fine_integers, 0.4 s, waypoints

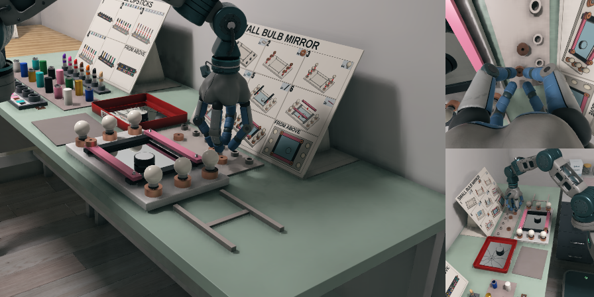R 634 -182 57, 0 0 -100, 56 -83 0, 25, tips 0 -22 157, 22 0 158, 0 22 158, -22 0 158. Camera -69 -1047 501, 58 72 -38, 79 -62 4
63388,-18170,5689,-30055,-9135,-43,2453,0,-2167,15741,2156,0,15756,0,2186,15792,-2191,0,15760

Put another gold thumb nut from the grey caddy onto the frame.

63294,-18185,2199,-30060,-9128,-47,3431,0,-2667,15741,2656,0,15756,0,2686,15792,-2691,0,15760
